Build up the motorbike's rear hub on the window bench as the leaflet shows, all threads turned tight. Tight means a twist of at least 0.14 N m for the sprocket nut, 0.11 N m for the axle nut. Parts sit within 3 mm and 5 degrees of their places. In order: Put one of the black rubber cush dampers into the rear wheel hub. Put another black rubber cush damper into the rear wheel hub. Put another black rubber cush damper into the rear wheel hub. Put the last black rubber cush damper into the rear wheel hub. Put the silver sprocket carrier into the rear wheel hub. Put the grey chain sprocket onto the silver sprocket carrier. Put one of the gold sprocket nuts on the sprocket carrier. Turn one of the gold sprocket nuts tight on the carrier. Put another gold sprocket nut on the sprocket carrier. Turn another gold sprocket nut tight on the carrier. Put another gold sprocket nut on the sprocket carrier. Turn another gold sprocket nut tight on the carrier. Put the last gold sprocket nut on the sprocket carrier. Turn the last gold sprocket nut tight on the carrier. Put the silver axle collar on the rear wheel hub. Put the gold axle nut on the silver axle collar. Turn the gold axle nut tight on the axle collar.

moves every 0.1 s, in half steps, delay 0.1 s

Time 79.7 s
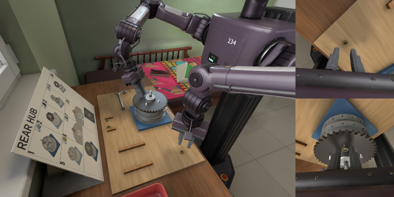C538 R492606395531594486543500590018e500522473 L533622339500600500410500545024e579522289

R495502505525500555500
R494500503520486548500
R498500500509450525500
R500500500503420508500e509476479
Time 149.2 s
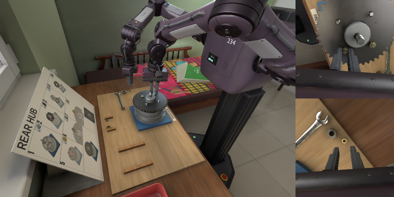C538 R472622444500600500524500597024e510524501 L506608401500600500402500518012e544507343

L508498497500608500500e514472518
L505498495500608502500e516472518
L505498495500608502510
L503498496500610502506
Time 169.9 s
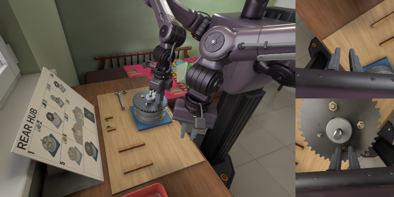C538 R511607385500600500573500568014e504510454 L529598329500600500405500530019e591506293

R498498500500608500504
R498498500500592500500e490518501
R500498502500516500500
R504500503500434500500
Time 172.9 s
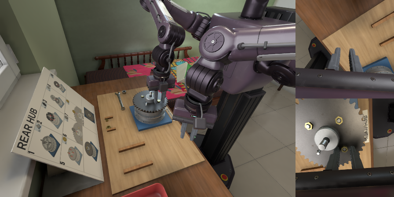C538 R511607385500600500599500516020e502513455 L529598329500600500405500530019e591506293

R507498505500396500500e512478497
R507498505500390500500
R505500505498390500500
R503500506498392500500e514476498
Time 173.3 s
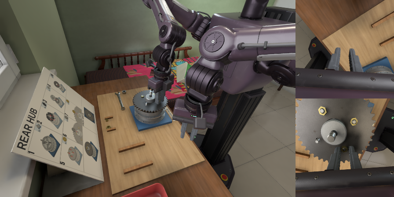C538 R512607385500600500560500580018e505509454 L529598329500600500405500530019e591506293

R501498508500392500500
R503498508500392500488
R501500506498392500500e516478496
R499498506500406500500
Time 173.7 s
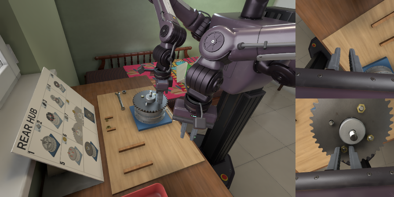C538 R512607386500600500481500598018e508503454 L529598329500600500405500530019e591506293

R502498504500484500500
R502500500500566500500
R502500498500602500500e484522502
R502500498500610500500
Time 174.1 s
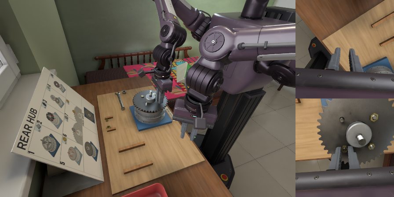C538 R512607386500600500487500599014e507504454 L529598329500600500405500530019e591506293

R500500498500610500500
R500500498500610500500e486524502
R498500498500608500500
R498500498500608500510
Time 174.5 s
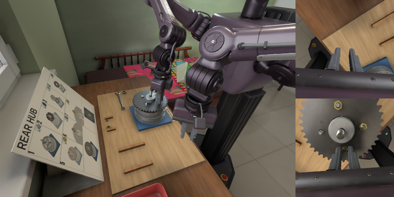C538 R511607385500600500566500575013e504510454 L529598329500600500405500530019e591506293

R498500500500610500504e486524502
R498500500500594500500
R500500502500516500500
R504498503500434500500
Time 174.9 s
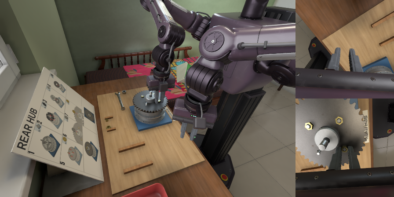C538 R511607385500600500599500516022e502514455 L529598329500600500405500530019e591506293

R506498503500396500500e512476497
R507498505498390500500
R505498505498390500500
R503500506500390500500e516474496
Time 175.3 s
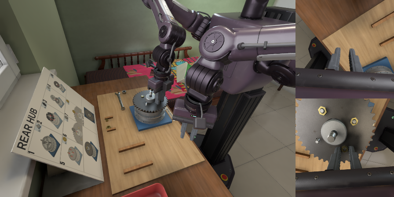C538 R512607385500600500560500580017e505509454 L529598329500600500405500530019e591506293

R503500508500392500500
R503498508500392500489
R501498506498390500500e516476496
R499498506498398500500
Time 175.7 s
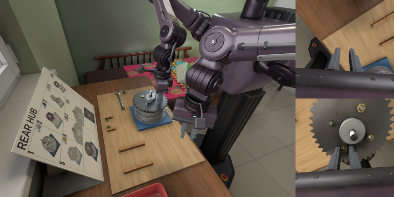C538 R512607386500600500481500598017e508503454 L529598329500600500405500530019e591506293

R501498506500438500500
hold
hold
hold
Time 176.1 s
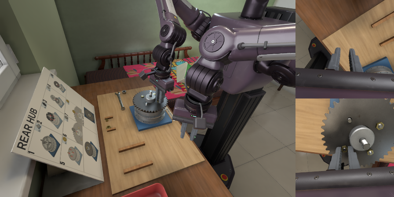C538 R511607387500600500446500584013e510501453 L529598329500600500405500530019e591506293

hold
hold
R502500500500546500500
R502500500500592500500e484522502
R502500498500608500500
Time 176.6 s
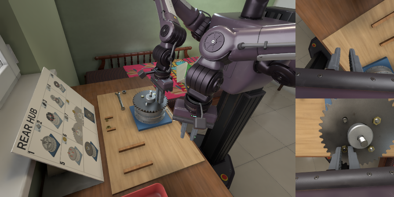C538 R512607386500600500477500597013e508503454 L529598329500600500405500530019e591506293

R502500498500608500500
R500500498500608500500e486524500
R500500498500610500500
R498500498500610500500
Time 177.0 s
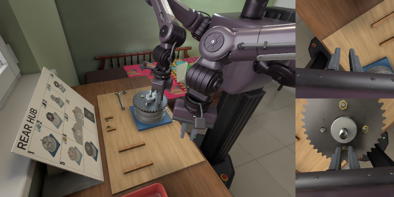C538 R511607385500600500557500582013e505509454 L529598329500600500405500530019e591506293

R498500498500608500510e488522499
R498500500500608500504
R498500500500594500500
R500500502500516500500
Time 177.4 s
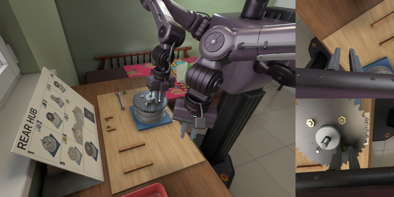C538 R511607385500600500599500517022e502514455 L529598329500600500405500530019e591506293

R504500503500434500500e507484495
R507498505500398500500
R507498505498390500500
R505498505498390500500e516476496
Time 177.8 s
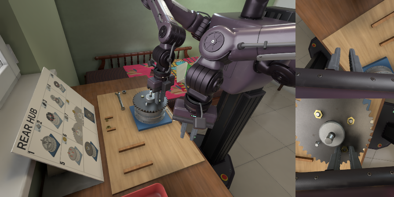C538 R512607385500600500568500573017e504510454 L529598329500600500405500530019e591506293

R503498506500390500500
R503498506500390500500
R501498506500392500489e516476496
R501500508498392500500
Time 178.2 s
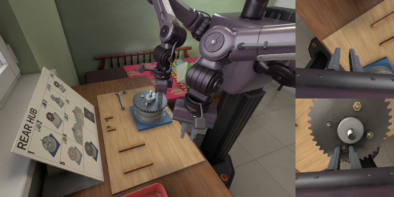C538 R512607386500600500491500600017e507504454 L529598329500600500405500530019e591506293

R501498506498406500500
R500498504500484500500
R502500500500566500500e490514497
R502500498500602500500
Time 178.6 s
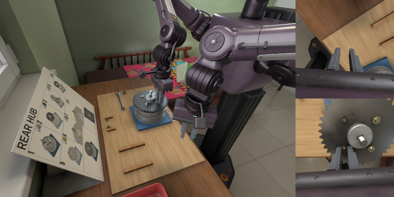C538 R512607386500600500477500597012e508503454 L529598329500600500405500530019e591506293

R502500498500610500500
R500500498500610500500e486526500
R500500498500610500500
R498500498500610500500
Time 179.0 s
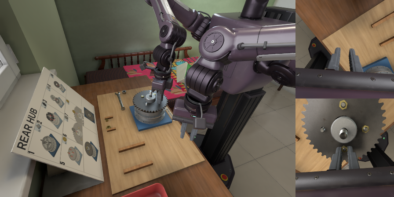C538 R511607385500600500557500582012e505509454 L529598329500600500405500530019e591506293

R498500498500610500510e486524500
R498500500500608500506
R498500500500594500500
R500500502500516500500e498502500
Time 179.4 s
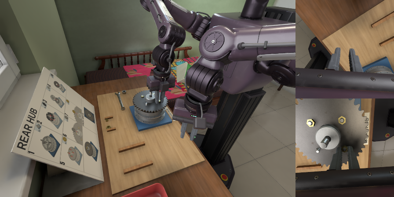C538 R511607385500600500599500517013e502514455 L529598329500600500405500530019e591506293

R504500503500432500500
R506498503500398500500
R507498505498392500500e514476498
R505500505498390500500
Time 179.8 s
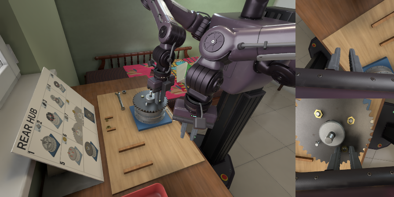C538 R512607385500600500569500573018e504510454 L529598329500600500405500530019e591506293

R503498506500390500500
R501498508500390500500e516476496
R501500508500392500488e516474498
R501498506500392500500e516476496
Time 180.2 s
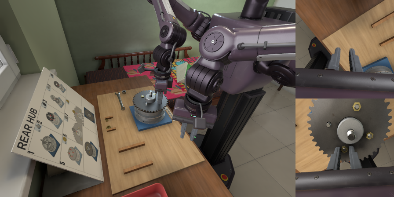C538 R512608386500600500491500600018e507504454 L529598329500600500405500530019e591506293

R501498506500398500500
R501498506498438500500
R500500504498480500500
hold
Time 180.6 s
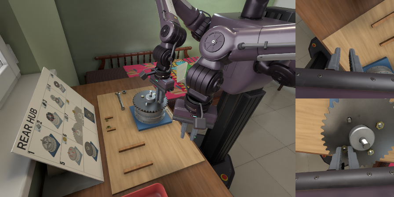C538 R512607387500600500446500584012e509502454 L529598329500600500405500530019e591506293

R500500502500500500500
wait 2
R502500500500546500500
R502500498500594500500e486520500
R502500498500608500500
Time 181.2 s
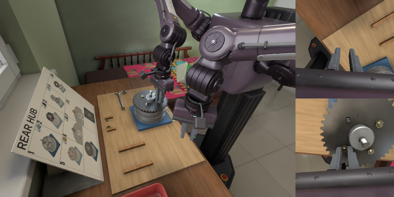C538 R512607386500600500468500595012e508504454 L529598329500600500405500530019e591506293

R500500498500608500500
R500500498500608500500e484524500
R498500498500610500500
R498500498500608500500
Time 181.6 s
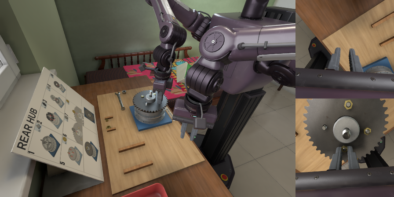C538 R512607385500600500548500588012e504509454 L529598329500600500405500530019e591506293

R498500500500608500510e488522501
R496500500500610500506
R496500502500594500500
R500498502500516500500
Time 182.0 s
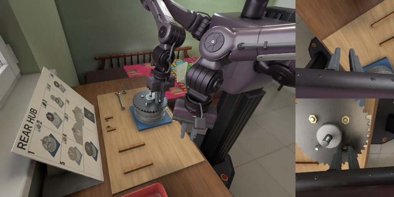C538 R511607385500600500597500524012e502514455 L529598329500600500405500530019e591506293

R504498503500434500500e509484495
R506500503500396500500
R507500505498390500500
R505498505498392500500e514474498
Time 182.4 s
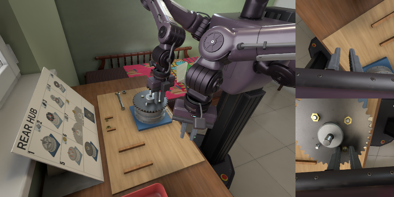C538 R511608385500600500575500566018e504511454 L529598329500600500405500530019e591506293

R503498506500390500500
R503498508500390500500
R503498508500392500488e514478498
R501498508498392500500e518474496
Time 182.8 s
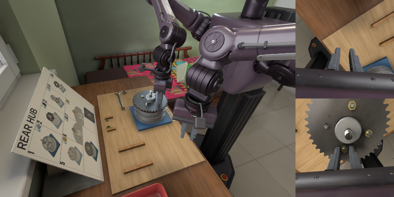C538 R512607386500600500501500600018e507505454 L529598329500600500405500530019e591506293

R501500506498406500500
R500500502500484500500
R502500500500566500500
R502498498500604500500e484524502
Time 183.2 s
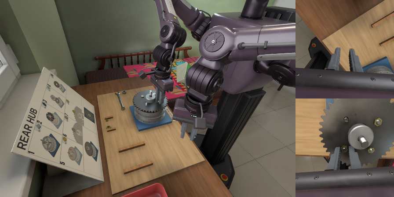C538 R512608386500600500468500595018e507504454 L529598329500600500405500530019e591506293

R500498498500610500500
R500498498500608500500
R500500498500608500500e488524497
R500500498500608500500
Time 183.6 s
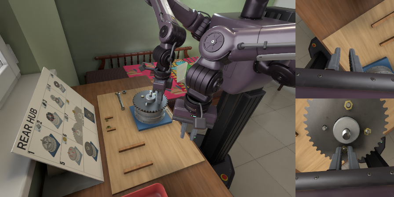C538 R511607385500600500548500588012e504509454 L529598329500600500405500530019e591506293

R498500498500610500506
R498500500500610500500e488522499
R498500500500592500500
R500500502500514500500
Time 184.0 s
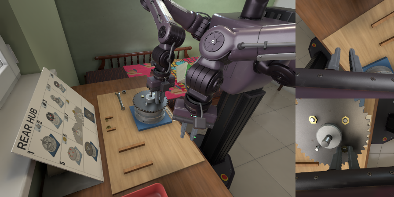C538 R511608385500600500597500524012e502514455 L529598329500600500405500530019e591506293

R504500503500434500500
R507498505500398500500e512476497
R507498505498390500500
R505498505498390500500
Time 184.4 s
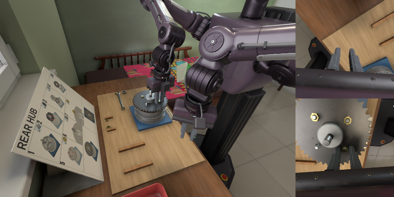C538 R511608385500600500575500566018e504510454 L529598329500600500405500530019e591506293

R503498506500392500500e516474496
R503500506500392500500
R503498508500392500488
R501498508500392500500e516476496
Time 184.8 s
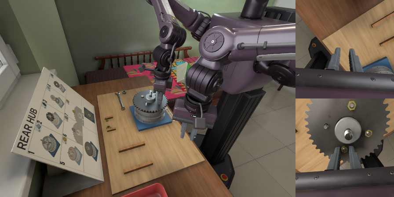C538 R512608386500600500502500600018e507505454 L529598329500600500405500530019e591506293

R499498506498398500500e518476496
R500500504498436500500
hold
hold
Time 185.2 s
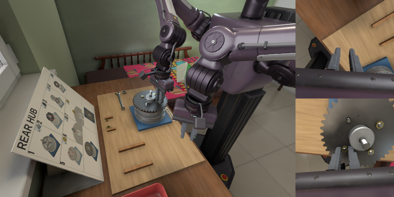C538 R512608387500600500445500584012e509502454 L529598329500600500405500530019e591506293

hold
hold
hold
R502498500500546500500
R502498498500592500500
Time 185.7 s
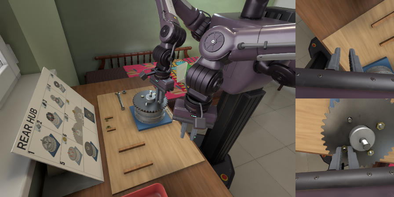C538 R512608386500600500458500591012e509503454 L529598329500600500405500530019e591506293

R502498498500608500500e484524500
R500500498500608500500
R500498498500608500500
R498498498500610500500e486524498
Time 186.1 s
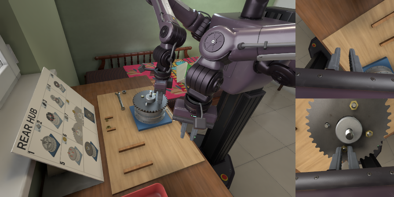C538 R512608385500600500539500592012e505509454 L529598329500600500405500530019e591506293

R498500498500608500500
R498500500500608500510
R496498500500610500506e490522501
R498498502500594500500
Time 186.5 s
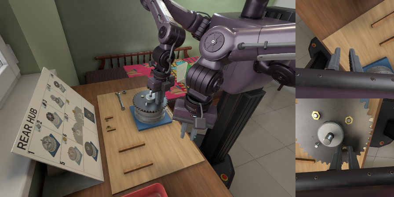C538 R511608385500600500594500533016e502513455 L529598329500600500405500530019e591506293

R502500504500516500500
R504500503500434500500
R506498503500396500500e511476495
R506498503500390500500
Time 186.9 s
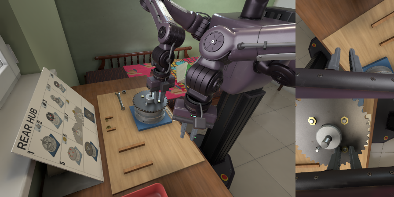C538 R511608385500600500582500557018e503512454 L529598329500600500405500530019e591506293

R505500505500390500500
R503500508500392500500e514476498
R501498508498392500500e518472498
R501498508498390500488e516474498
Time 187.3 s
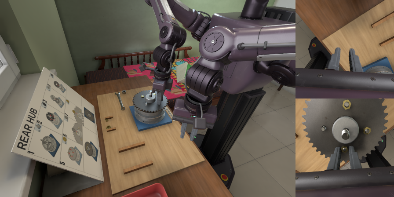C538 R512608386500600500512500599018e506506454 L529598329500600500405500530019e591506293

R501498508500392500500e516478496
R501498506500408500500e513482494
R502500502500484500500
R502500500500566500500
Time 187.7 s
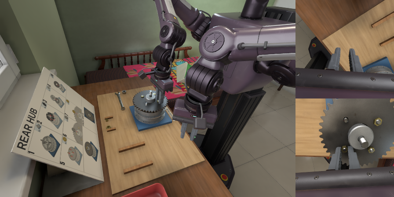C538 R512608386500600500460500592014e508503453 L529598329500600500405500530019e591506293

R502500498500602500500
R502500498500610500500e486524500
R502500498500610500500
R500500498500610500500
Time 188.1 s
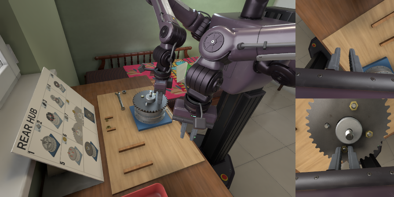C538 R512608386500600500539500592014e505508454 L529598329500600500405500530019e591506293

R500500498500608500500e486524502
R498500498498610500510
R498500500498610500504
R498500500500594500500e490520499
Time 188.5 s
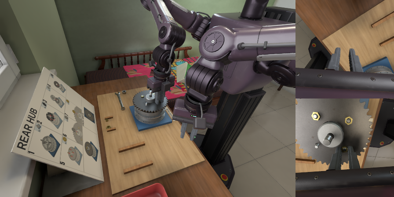C538 R511608385500600500595500532014e502514455 L529598329500600500405500530019e591506293

R500500502500516500500
R504498503500432500500
R506498503500396500500e510478497
R506498503500392500500
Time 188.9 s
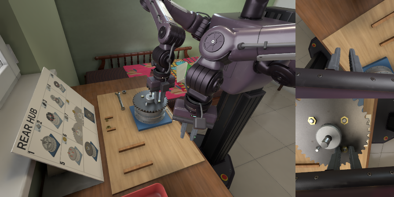C538 R511608385500600500582500558018e503512454 L529598329500600500405500530019e591506293

R505500505500392500500
R503500508500390500500e514476500
R501498508500392500500e516472500
R501498508498392500489e516474498
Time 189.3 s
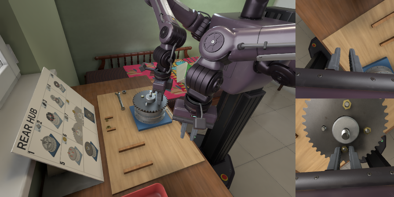C538 R512608386500600500512500599018e506506454 L529598329500600500405500530019e591506293

R501498506500390500500e516476498
R501498506500398500500
R500498504500438500500
hold
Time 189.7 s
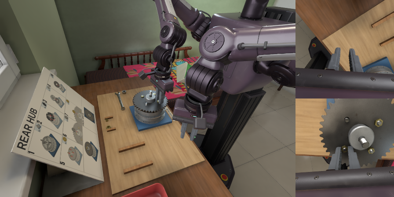C538 R511608387500600500446500584012e509502453 L529598329500600500405500530019e591506293

hold
R502498502498500500500
hold
hold
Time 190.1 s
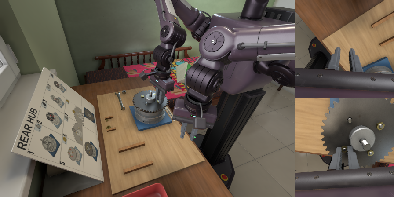C538 R511608387500600500445500584012e509502454 L529598329500600500405500530019e591506293

hold
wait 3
R504498500500546500500
R504498498500594500500e486518498
R504498498500608498500
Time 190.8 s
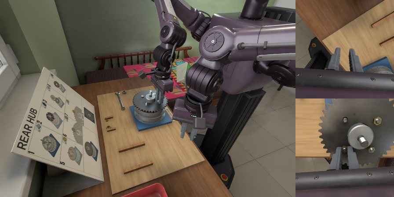C538 R512608386500600500477500597012e508504454 L529598329500600500405500530019e591506293

R504498498500608498500
R502498498500608500500e486524500
R502498498500610500500
R500498498500610500500
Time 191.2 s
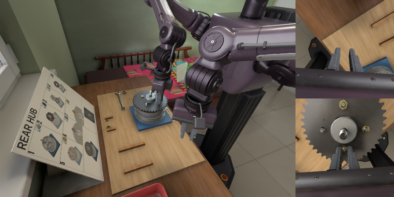C538 R511608385500600500558500582012e504510454 L529598329500600500405500530019e591506293

R500498498500608500510e488524499
R500498498498608500506
R500498500498592500500e494510503
R502498500500516500500
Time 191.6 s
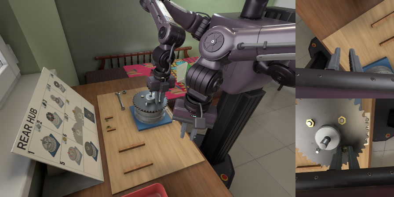C538 R511608385500600500599500517017e502514454 L529598329500600500405500530019e591506293

R504498501500434500500e511480495
R504500503500398500500
R505500505500390500500
R505498507500392500500e514476498
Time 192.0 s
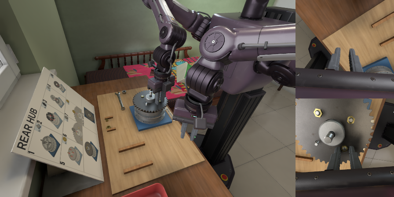C538 R512608385500600500568500573018e504509454 L529598329500600500405500530019e591506293

R503498508500392500500e516472498
R503498508500390500500e516474496
R503498508500390500488e516476496
R501498506500392500500e516478496
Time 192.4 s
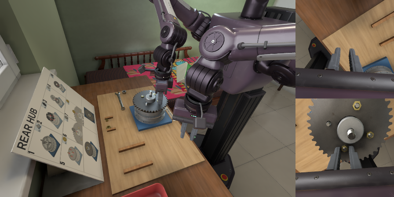C538 R512608386500600500491500600018e508503453 L529598329500600500405500530019e591506293

R499500506500408500500
R500500504500484500500
R502498500498566500500e490514501
R504498498498602500500
